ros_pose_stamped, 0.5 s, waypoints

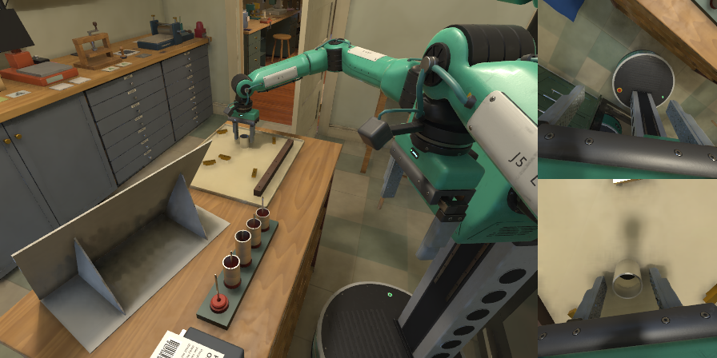R 564 -541 45, -1 0 -100, 91 -42 -1, 57. L 333 207 330, 0 0 -100, 0 -100 0, 110. Base. Camera 556 487 614, -8 -80 -60, -100 7 3
right_pose: {position: {x: 0.5637, y: -0.5409, z: 0.0452}, orientation: {x: -0.843, y: -0.538, z: 0.001, w: 0.003}}
right_gripper: {position: 0.0574}
left_pose: {position: {x: 0.3327, y: 0.2071, z: 0.3299}, orientation: {x: -1.000, y: 0.000, z: 0.001, w: 0.001}}
left_gripper: {position: 0.1100}
base: {forward: 0.0000, left: 0.0000, turn_left: 0.000}

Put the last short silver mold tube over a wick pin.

right_pose: {position: {x: 0.5634, y: -0.5408, z: 0.0422}, orientation: {x: -0.843, y: -0.538, z: 0.000, w: 0.003}}
right_gripper: {position: 0.0174}
left_pose: {position: {x: 0.3325, y: 0.2072, z: 0.3300}, orientation: {x: -1.000, y: 0.000, z: 0.001, w: 0.001}}
base: {forward: -0.0001, left: -0.0002, turn_left: 0.000}
